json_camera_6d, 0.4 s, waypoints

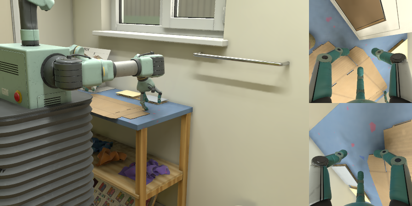R -21 -1 1723, 24 82 51, -97 20 14, 73, tips 0 -45 147, 38 23 147, -38 23 147. L -387 -97 2013, 33 88 35, 64 -48 60, 62, tips 0 39 147, 34 -20 146, -34 -20 146. Base. Camera 483, 2 -97 -26
{"right": {"position": [-0.021, -0.001, 1.723], "rotation": [-0.014, 0.532, -0.847, -0.971, 0.197, 0.139], "gripper": 0.073, "thumb": [0.000, -0.045, 0.147], "index": [0.038, 0.023, 0.147], "middle": [-0.038, 0.023, 0.147]}, "left": {"position": [-0.387, -0.097, 2.013], "rotation": [-0.692, -0.021, 0.721, 0.640, -0.479, 0.600], "gripper": 0.062, "thumb": [0.000, 0.039, 0.147], "index": [0.034, -0.020, 0.146], "middle": [-0.034, -0.020, 0.146]}, "base": [0.000, 0.000, 0.000]}

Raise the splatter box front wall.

{"right": {"position": [-0.021, 0.010, 1.725], "rotation": [-0.015, 0.532, -0.846, -0.970, 0.196, 0.141], "gripper": 0.074, "thumb": [0.000, -0.045, 0.147], "index": [0.039, 0.023, 0.147], "middle": [-0.039, 0.023, 0.147]}, "left": {"position": [-0.387, -0.074, 2.020], "rotation": [-0.706, -0.017, 0.708, 0.626, -0.482, 0.613], "gripper": 0.063, "thumb": [0.000, 0.039, 0.146], "index": [0.033, -0.020, 0.147], "middle": [-0.033, -0.020, 0.147]}, "base": [0.000, 0.000, 0.000]}
